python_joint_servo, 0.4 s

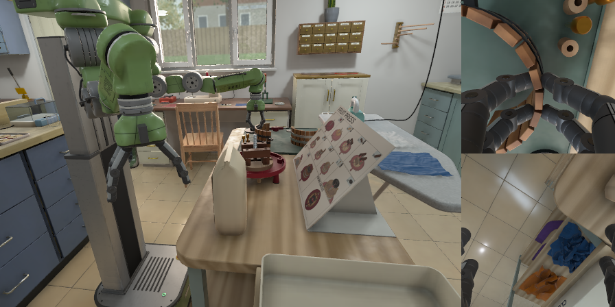R joints 48 3 86 28 109 160 28, 394 -548 217, 0 0 -100, 84 55 0, 126, tips 18 -74 147, 18 74 147, -18 74 147, -18 -74 147. L joints 12 12 70 16 41 -121 31, 585 302 97, 0 0 -100, -100 -3 0, 4, tips 19 9 146, 18 -11 146, -18 -10 146, -18 9 146. Torso joints 812. Base. Camera 630 -988 462, -13 92 -37, 99 13 -3
right.servo_j([0.843, 0.061, 1.495, 0.492, 1.907, 2.792, 0.488])
right.gripper.move(0.126)
right.move_thumb(0.018, -0.074, 0.147)
right.move_index(0.018, 0.074, 0.147)
right.move_middle(-0.018, 0.074, 0.147)
right.move_ring(-0.018, -0.074, 0.147)
left.servo_j([0.204, 0.207, 1.225, 0.276, 0.723, -2.114, 0.547])
left.gripper.move(0.004)
left.move_thumb(0.019, 0.009, 0.146)
left.move_index(0.018, -0.011, 0.146)
left.move_middle(-0.018, -0.010, 0.146)
left.move_ring(-0.018, 0.009, 0.146)
torso.move(0.812)
base.move(0.000, 0.000, 0.000)

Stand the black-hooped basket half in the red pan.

right.servo_j([0.844, 0.060, 1.493, 0.493, 1.908, 2.792, 0.488])
left.servo_j([0.144, 0.220, 1.402, 0.197, 0.835, -2.297, 0.589])
left.gripper.move(0.000)
left.move_thumb(0.019, -0.007, 0.138)
left.move_index(0.018, 0.012, 0.134)
left.move_middle(-0.018, 0.014, 0.134)
left.move_ring(-0.018, -0.015, 0.133)
